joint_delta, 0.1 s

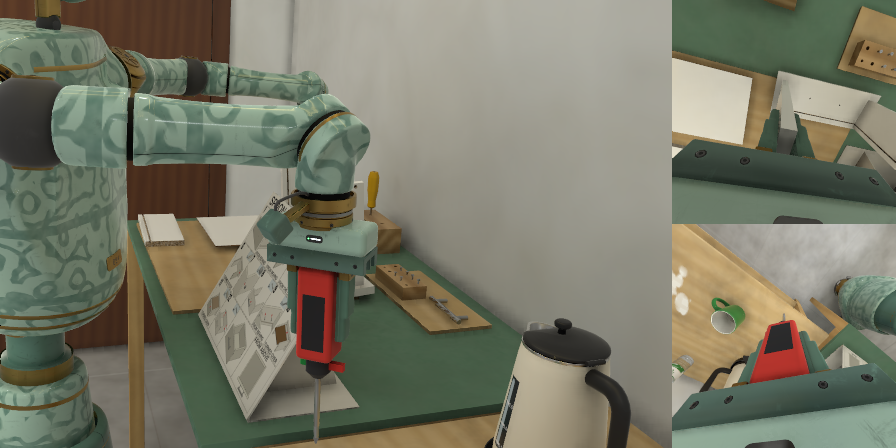R joints 106 51 -103 73 130 -105 -22, 551 -398 299, 3 -1 -100, -97 25 -4, 42. L joints 61 84 -59 72 116 -97 -135, 394 655 230, 9 5 -100, 48 -88 0, 15. Torso joints 395. Base. Camera 633 -1165 644, -9 96 -28, 99 11 7

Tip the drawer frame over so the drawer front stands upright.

R502499500500501498502490 L450609472652465660504485 B500500500
